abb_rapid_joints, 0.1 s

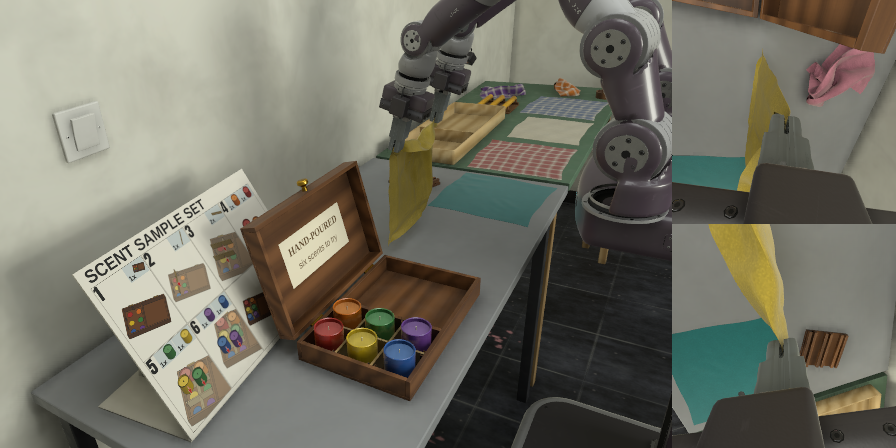R joints -14 25 0 100 -4 41 -74, 509 -87 268, 23 1 -97, 97 1 23, 2. L joints -7 17 11 98 -2 39 99, 507 137 269, 26 -1 -97, 97 1 26, 2. Torso joints 718. Base. Camera 10 1146 650, 49 -75 -45, -85 -52 -6
T_ROB_R: MoveAbsJ [-14.0,24.9,0.3,99.9,-3.7,41.5,-74.4], vmax, fine, tool0;
T_ROB_R: g_MoveTo 2.0;
T_ROB_L: MoveAbsJ [-7.4,17.0,11.0,97.9,-2.4,39.3,99.5], vmax, fine, tool0;
T_ROB_L: g_MoveTo 2.0;
Set_torso [717.8];
Set_base [0.0,0.0,0.0];

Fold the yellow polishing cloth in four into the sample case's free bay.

T_ROB_R: MoveAbsJ [-14.0,24.9,0.4,99.9,-3.7,41.4,-74.4], vmax, fine, tool0;
T_ROB_R: g_MoveTo 1.3;
T_ROB_L: MoveAbsJ [-7.4,17.0,11.0,97.9,-2.4,39.2,99.5], vmax, fine, tool0;
T_ROB_L: g_MoveTo 1.2;
Set_base [0.0,0.1,0.0];
